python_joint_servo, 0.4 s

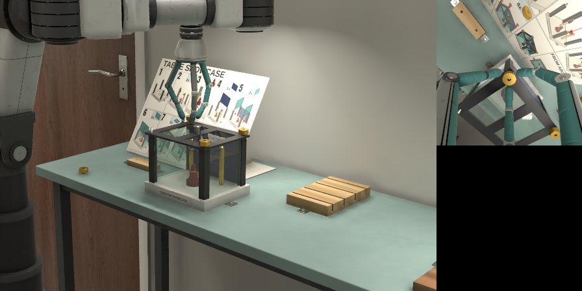R joints 91 30 -94 88 -90 86 -55, 534 -51 173, 0 0 -100, 39 -92 0, 31, tips 0 -22 199, 19 11 199, -19 11 199. Torso joints 452. Base. Camera -795 -1332 637, 72 64 -28, 67 -74 1
arm.servo_j([1.582, 0.523, -1.648, 1.534, -1.564, 1.498, -0.956])
arm.gripper.move(0.031)
arm.move_thumb(0.000, -0.022, 0.199)
arm.move_index(0.019, 0.011, 0.199)
arm.move_middle(-0.019, 0.011, 0.199)
torso.move(0.452)
base.move(0.000, 0.000, 0.000)

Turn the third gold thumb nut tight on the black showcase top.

arm.servo_j([1.580, 0.522, -1.648, 1.532, -1.566, 1.499, -1.958])
arm.move_index(0.018, 0.011, 0.199)
torso.move(0.454)
